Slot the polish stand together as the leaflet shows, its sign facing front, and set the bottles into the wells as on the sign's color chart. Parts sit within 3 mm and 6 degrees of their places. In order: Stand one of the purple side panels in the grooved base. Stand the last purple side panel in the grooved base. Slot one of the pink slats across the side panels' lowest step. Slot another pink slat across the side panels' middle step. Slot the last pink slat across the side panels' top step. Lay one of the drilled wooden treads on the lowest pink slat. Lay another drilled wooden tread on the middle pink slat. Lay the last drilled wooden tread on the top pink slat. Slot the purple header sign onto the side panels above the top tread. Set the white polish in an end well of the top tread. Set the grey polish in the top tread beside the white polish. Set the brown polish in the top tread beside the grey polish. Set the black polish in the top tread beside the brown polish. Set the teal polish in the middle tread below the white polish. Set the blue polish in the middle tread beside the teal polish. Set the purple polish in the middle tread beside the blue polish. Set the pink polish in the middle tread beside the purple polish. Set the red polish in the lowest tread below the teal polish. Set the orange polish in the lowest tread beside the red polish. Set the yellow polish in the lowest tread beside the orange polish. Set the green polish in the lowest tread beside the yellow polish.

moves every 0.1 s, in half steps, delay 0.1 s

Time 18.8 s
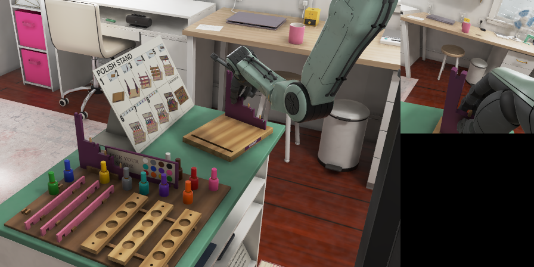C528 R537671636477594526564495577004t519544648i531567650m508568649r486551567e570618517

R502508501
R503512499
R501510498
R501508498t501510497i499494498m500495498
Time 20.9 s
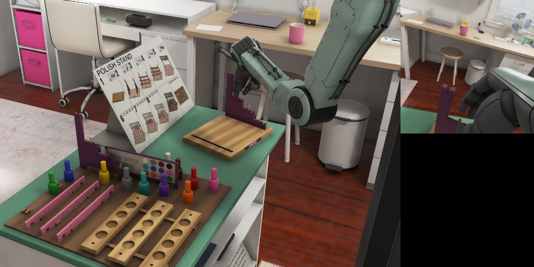C528 R539661632477594526564495577018t519538648i531574650m508575650r487548580e571620514

R464492464
R450498449500496500500
R438500440
R429502437499496502500
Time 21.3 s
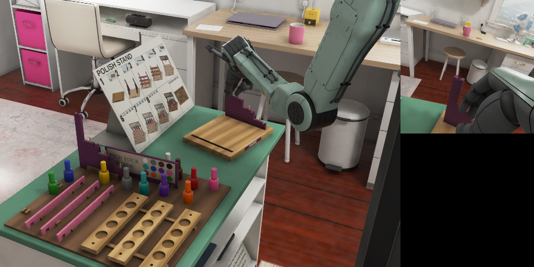C528 R529660623476594525562495578018t519538648i531574650m508575650r487548580e571621510

R422506433497494501500
R417506435497494501500
R415504439497494501500
R413504440497494501500
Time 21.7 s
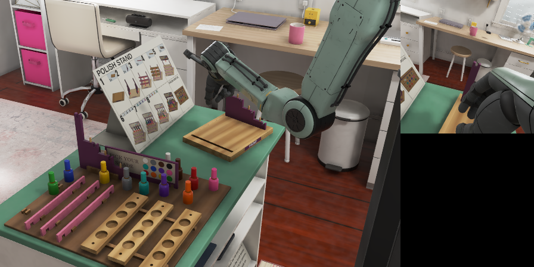C528 R512660609475594524560496580018t519538648i531574650m508575650r487548580e568622504

R410504441497494501500
R410504443497494501500
R411502446497494501500
R409504445497492501500
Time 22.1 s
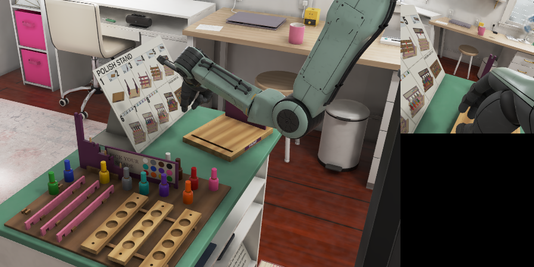C528 R492660595474594522556496583018t519538648i531574650m508575650r487548580e561621502

R409504445499492502500
R411506446499494502500
R411506446497494501500
R412506444497494501500
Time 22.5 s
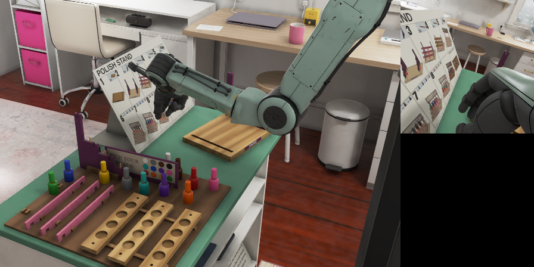C528 R469661582472594520552497585018t519538648i531574650m508575650r487548580e548617502

R412504442497494501500
R412502442497494501500
R412500442497494501500
R414498443497494501500
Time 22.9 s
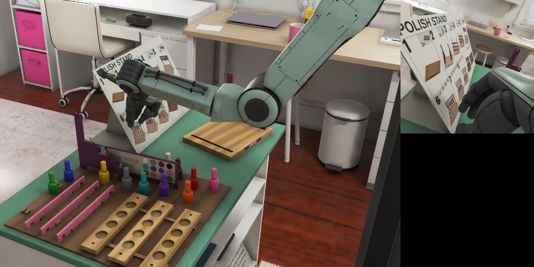C528 R451661570471594518549498587018t519538648i531574650m508575650r487548580e539612500

R416496443497494501500
R420494445497494501500
R429494450499494502500
R444498461499494502500
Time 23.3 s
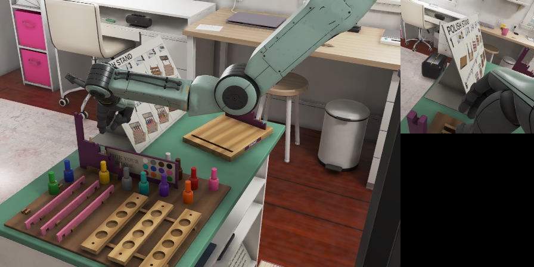C528 R433660557470594516545499589018t519538648i531574650m508575650r487548580e525604498

R455502470497496501500
R469508479
R481512487
hold
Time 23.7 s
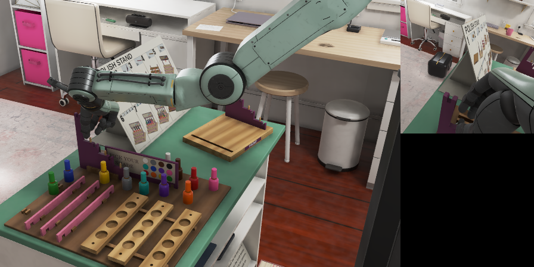C528 R424661551469594515543500590018t519538648i531574650m508575650r487548580e516596496

R498504499500498500500
hold
R500502500
R500504500
R500516500
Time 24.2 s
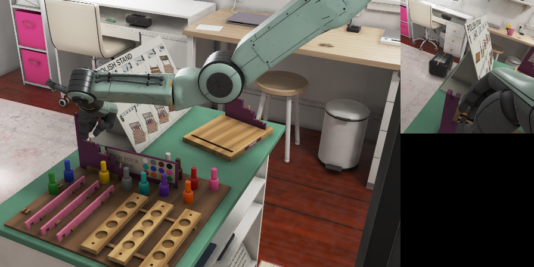C528 R424661551469594515543500590018t519538648i531574650m508575650r487548580e515596496

R502530501
R500538500
R500540500
R500532500
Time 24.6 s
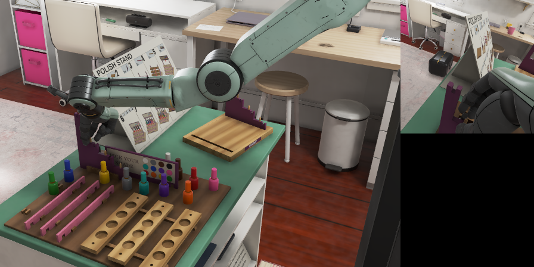C528 R424668551469594515543500590018t519538648i531574650m508575650r487548580e513593496

R500522500
R500512500
hold
hold
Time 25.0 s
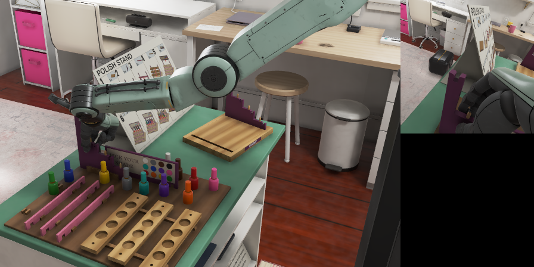C528 R424672551469594515543500590018t519538648i531574650m508575650r487548580e512592497

Rt500501500i500498500m500499500
Rt500504500i500495500m500496500
hold
Rt500504500i500495500m500495500
Rt500504500i500495500m500495500
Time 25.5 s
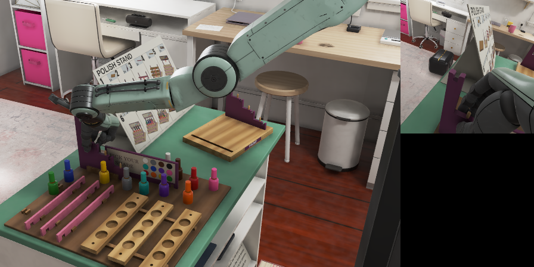C528 R424672551469594515543500590011t519541648i531571650m508572650r487548580e512592497

R498502499t500504500i500495500m500495500
Rt500499500i499499500m500495500
R499502502t500503499i499498499m500499499
Rt501509497i499495498m500498498r500500498
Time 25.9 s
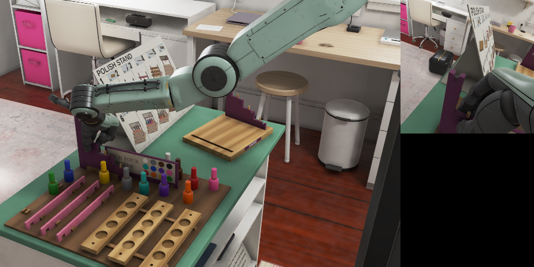C528 R424672551469594515543500590006t519542649i531567651m508567650r487548580e512592497

Rt502516495i499493497m500496497r500500496
R499500497t502517495i498492497m499494497
R498492499t502515495r500500496
R499480502r500500497
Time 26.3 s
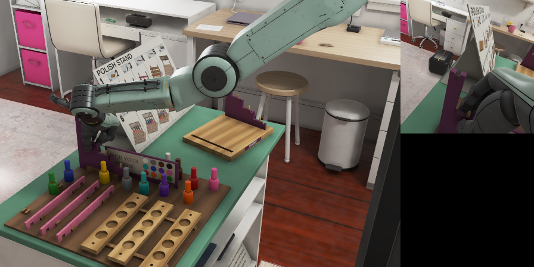C528 R424672551469594515543500590004t519544648i531567650m508567649r487548576e512592497

R500464500r500500497
R503450499r500501497
R511440493496500501500
R518436491494502500500r500501497
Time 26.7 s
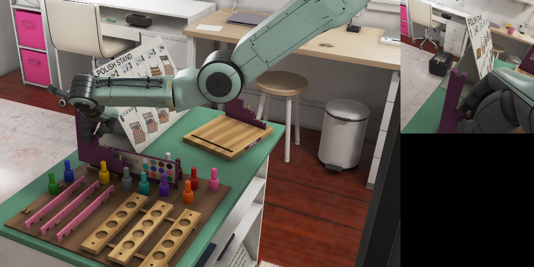C528 R424662551469594514543500590004t519544648i530567650m507567649r487549572e517598496

R532438494494502500500
R546444497492502499500t502514495r500501497
R560456510492504499500
R573472527492506497500
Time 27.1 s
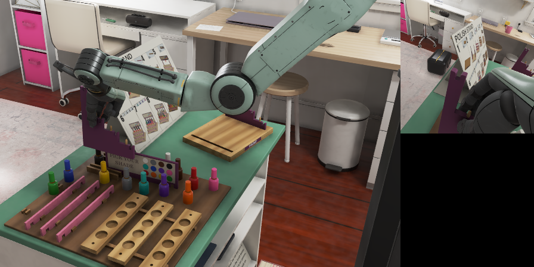C528 R433648549469594509544506590004t519544648i530567650m507567649r487550569e525605496

R582490543497508497500r500501499
R587504556499508496500
R585514559502508494500
R585518561502508494500
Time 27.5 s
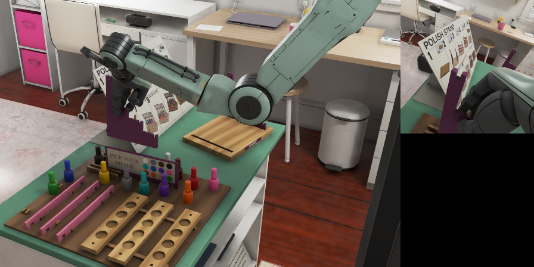C528 R451646559471595509549507587004t519544648i530567650m507567649r487551568e537612499

R585520561502508494500
R583520561503508492500
R583520561503508492500
R585520559502508494500
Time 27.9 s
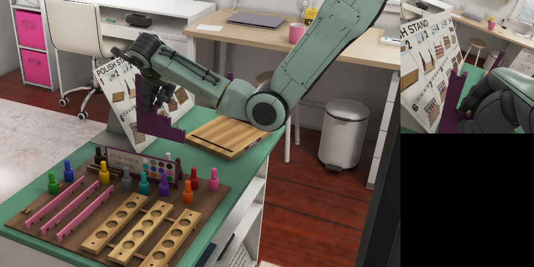C528 R468649571475596511553504584004t519544648i530567650m507567649r487551567e545615501

R585518559504508495500
R585518559504508495500
R580518555502508494500
R571518550502506494500
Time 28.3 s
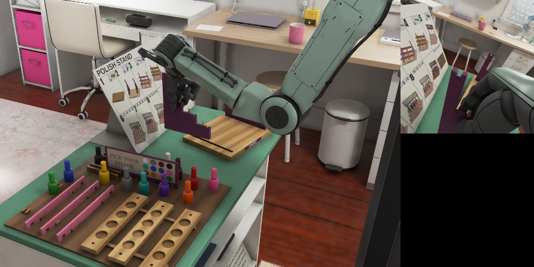C528 R490653586480597514559501581004t519544648i530567650m507567649r487551567e556619503

R563520545501506496500
R551520537501504496500t501514495
R538520526501504496500
R524520517
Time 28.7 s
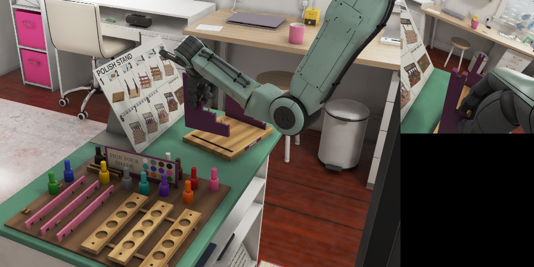C528 R503658596483597515561499579004t519544648i530567650m507567649r487551567e560620505

R514518509503502499500
hold
hold
hold
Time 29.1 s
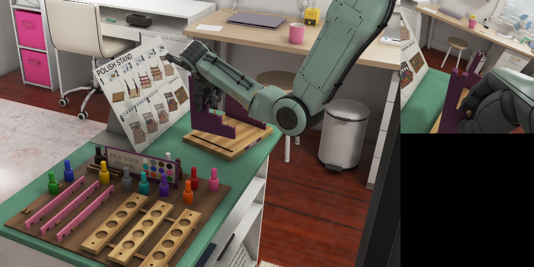C528 R505660598484597516562498578004t519544648i530566650m507567649r487551567e561620504

hold
hold
R498508499501504498500
R499514497503506499500
R497518497503504499500
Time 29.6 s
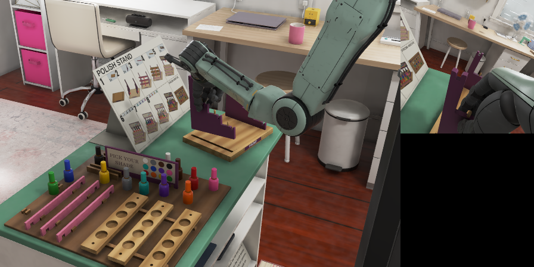C528 R505661598485597517564497577004t519544648i530566650m507567649r487551567e561620504

R499518497503504499500
hold
R500504500
hold
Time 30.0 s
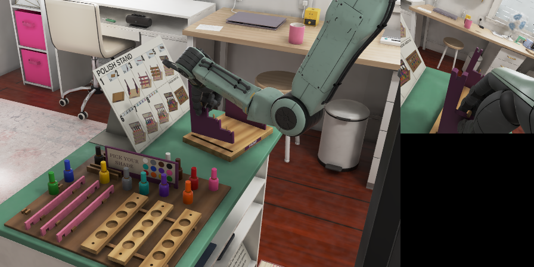C528 R505664597486597519566495575004t519544648i530566650m507567649r487551567e560620504

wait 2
R501502498
R503508499
R500514500
R500516500
